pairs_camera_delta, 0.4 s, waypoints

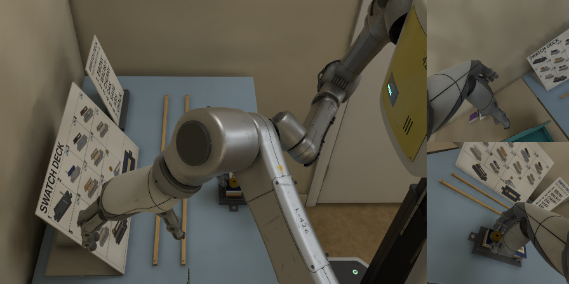R 57 107 1293, -3 68 73, -99 -13 9, 34, tips 14 26 134, 25 76 135, 7 75 135, -11 44 70. L -112 127 697, -2 69 73, 100 0 3, 104, tips 9 10 133, 25 -112 135, 6 -113 135, -11 -113 131. Base. Camera 1076, 2 -69 -73

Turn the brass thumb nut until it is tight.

R: position x=+0 y=+0 z=+0 rotation rx=+0.7 ry=-17.9 rz=-19.8 thumb thumb_x=+0 thumb_y=+0 thumb_z=+0 index index_x=+0 index_y=+0 index_z=+0 middle middle_x=+0 middle_y=+0 middle_z=+0 ring ring_x=+0 ring_y=+0 ring_z=+1 | L: position x=+0 y=+0 z=+0 | base forward=+0 left=+1 turn_left=+0.0
